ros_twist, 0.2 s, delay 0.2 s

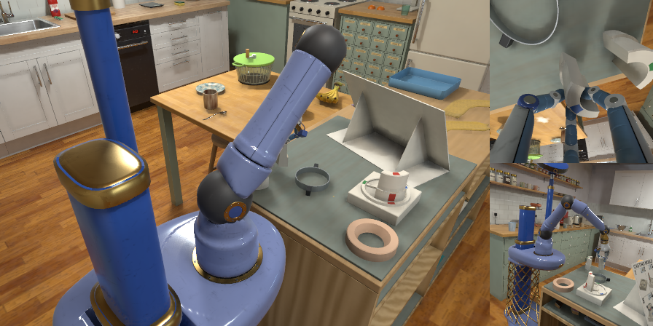R 499 225 131, 4 32 -95, -66 72 22, 21, tips 0 -17 146, 19 11 147, -15 8 145. Base. Camera -309 -431 716, 59 60 -55, 71 -71 -1

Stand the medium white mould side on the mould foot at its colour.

twist: {linear: {x: 0.122, y: -0.240, z: 0.030}, angular: {x: 0.01, y: -0.01, z: -0.09}}
gripper: {position: 0.005}
thumb: {thumb_x: 0.000, thumb_y: 0.000, thumb_z: 0.000}
index: {index_x: 0.006, index_y: 0.002, index_z: 0.005}
middle: {middle_x: 0.000, middle_y: 0.000, middle_z: 0.000}
cmd_vel: {linear: {x: 0.000, y: 0.000}, angular: {z: 0.00}}
